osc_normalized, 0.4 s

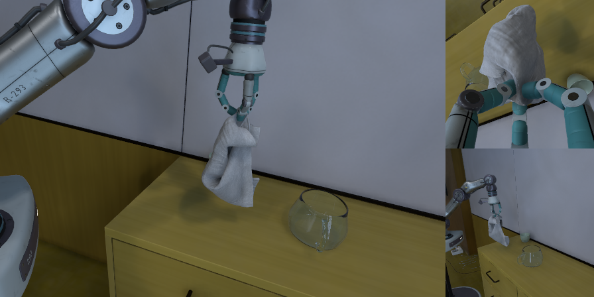R 500 -4 1044, 5 0 -100, 26 96 1, 5, tips 0 -8 122, 8 4 116, -9 5 122. Camera 229 -391 1180, 49 77 -41, 87 -48 13

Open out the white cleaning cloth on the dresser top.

[0.000, 0.000, 0.000, 0.000, 0.000, 0.000, 0.45, 0.000, 0.000, 0.000, 0.000, 0.000, 0.000, 0.000, 0.000, 0.000]
